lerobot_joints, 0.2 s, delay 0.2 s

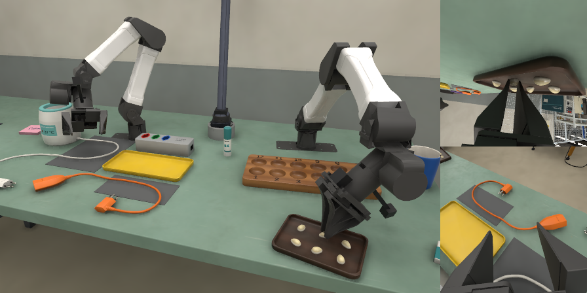R joints -53 -24 151 40 34 96, 300 -346 120, 74 39 -54, 54 -83 14, 75. L joints -10 44 71 61 47 -82, 530 298 18, 17 -66 -73, 96 27 -2, 14. Camera 1087 152 457, -90 -13 -42, -14 99 -1
{"right_j1.pos": -53.4, "right_j2.pos": -24.1, "right_j3.pos": 150.8, "right_j4.pos": 39.9, "right_j5.pos": 33.9, "right_j6.pos": 96.2, "right_grip.pos": 100, "left_j1.pos": -10.0, "left_j2.pos": 44.0, "left_j3.pos": 70.8, "left_j4.pos": 60.9, "left_j5.pos": 47.2, "left_j6.pos": -82.2, "left_grip.pos": 19}

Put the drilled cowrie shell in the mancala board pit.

{"right_j1.pos": -53.4, "right_j2.pos": -24.1, "right_j3.pos": 150.8, "right_j4.pos": 39.9, "right_j5.pos": 33.9, "right_j6.pos": 96.2, "right_grip.pos": 100, "left_j1.pos": -10.0, "left_j2.pos": 43.6, "left_j3.pos": 70.9, "left_j4.pos": 61.2, "left_j5.pos": 47.2, "left_j6.pos": -82.2, "left_grip.pos": 18}
